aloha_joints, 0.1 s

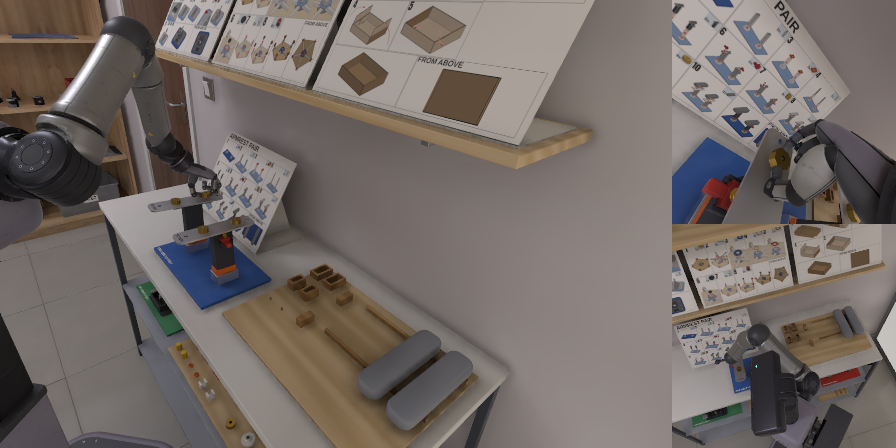R joints 135 6 11 108 93 43 -45, 513 -193 173, 2 0 -100, 55 -84 1, 11, tips 13 22 91, 15 54 92, 5 38 53, -8 37 47. Torso joints 819. Base. Camera -466 -669 655, 88 9 -47, 13 -99 5
[2.352, 0.097, 0.197, 1.887, 1.618, 0.751, -0.780, 0.14, 0.013, 0.022, 0.091, 0.015, 0.054, 0.092, 0.005, 0.038, 0.053, -0.008, 0.037, 0.047, 0.819, 0.000, 0.000, 0.000]

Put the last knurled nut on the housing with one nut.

[2.199, 0.072, 0.285, 1.564, 2.126, 1.159, -0.639, 0.00, 0.013, 0.029, 0.089, 0.016, 0.045, 0.087, 0.005, 0.037, 0.054, -0.008, 0.037, 0.047, 0.819, 0.000, 0.000, 0.000]
